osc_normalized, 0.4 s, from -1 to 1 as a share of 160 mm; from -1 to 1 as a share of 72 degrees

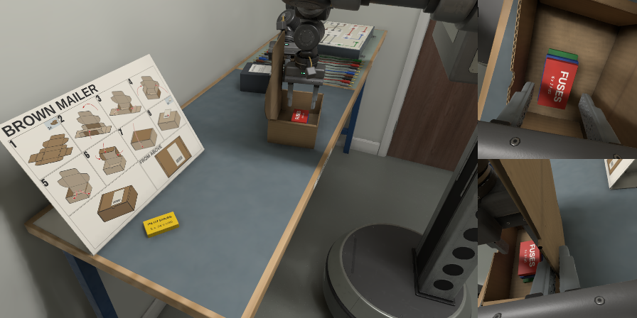R 548 -11 136, -9 82 -57, 99 11 0, 7. L 467 49 86, 0 0 -100, 100 8 0, 60. Base. Camera 339 984 566, 27 -75 -60, -94 -33 -1

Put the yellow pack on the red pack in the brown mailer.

[0.000, 0.000, 0.000, 0.000, 0.000, 0.000, 0.99, -0.112, 0.600, 0.222, 0.010, -0.002, -0.020, -0.35, 0.000, 0.000, 0.000]
